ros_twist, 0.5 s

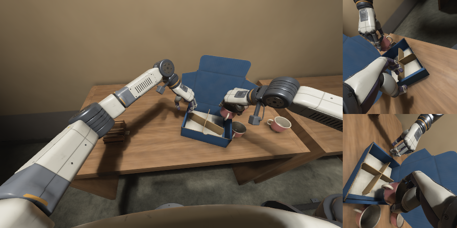R 490 -317 952, 26 -25 -93, 70 72 0, 50, tips 15 3 125, 15 92 127, 6 45 63, -11 43 56, -22 42 51. L 549 -117 911, -1 0 -100, 36 93 0, 39, tips 15 -20 125, 24 -74 125, 7 -74 125, -10 -40 66, -21 -39 60. Base. Camera 127 -9 1376, 65 -7 -76, -10 -99 0

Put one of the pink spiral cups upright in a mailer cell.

right_twist: {linear: {x: 0.000, y: 0.000, z: 0.000}, angular: {x: 0.00, y: 0.00, z: 0.00}}
right_gripper: {position: 0.035}
right_thumb: {thumb_x: 0.000, thumb_y: 0.000, thumb_z: 0.000}
right_index: {index_x: 0.000, index_y: 0.000, index_z: 0.000}
right_middle: {middle_x: 0.000, middle_y: 0.000, middle_z: 0.000}
right_ring: {ring_x: 0.000, ring_y: 0.000, ring_z: 0.000}
right_little: {little_x: 0.000, little_y: 0.000, little_z: 0.000}
left_twist: {linear: {x: 0.001, y: -0.011, z: -0.033}, angular: {x: 0.01, y: 0.00, z: -0.04}}
left_gripper: {position: 0.040}
left_thumb: {thumb_x: 0.000, thumb_y: 0.000, thumb_z: 0.000}
left_index: {index_x: 0.000, index_y: 0.000, index_z: 0.000}
left_middle: {middle_x: 0.000, middle_y: 0.000, middle_z: 0.000}
left_ring: {ring_x: 0.000, ring_y: 0.000, ring_z: 0.000}
left_little: {little_x: 0.000, little_y: 0.000, little_z: 0.000}
cmd_vel: {linear: {x: 0.000, y: 0.000}, angular: {z: 0.000}}
